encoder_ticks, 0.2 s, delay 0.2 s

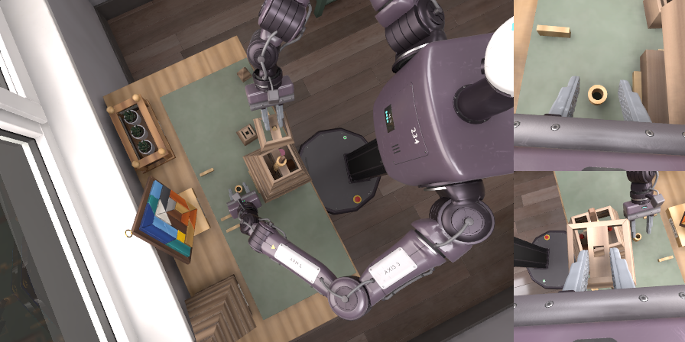R joints 115 56 -97 117 -62 35 -111, 427 -83 436, -5 57 -82, 100 9 0, 25. L joints 70 35 -107 74 -23 16 58, 567 56 97, 18 -64 -74, -96 -28 0, 48. Torso joints 818. Base. Camera 503 125 1191, -2 -11 -99, -99 16 0
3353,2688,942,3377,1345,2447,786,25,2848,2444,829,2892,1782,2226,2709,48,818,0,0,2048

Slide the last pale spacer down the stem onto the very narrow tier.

3326,2540,963,3325,1375,2466,769,0,2834,2431,833,2879,1790,2213,2714,48,818,0,0,2048
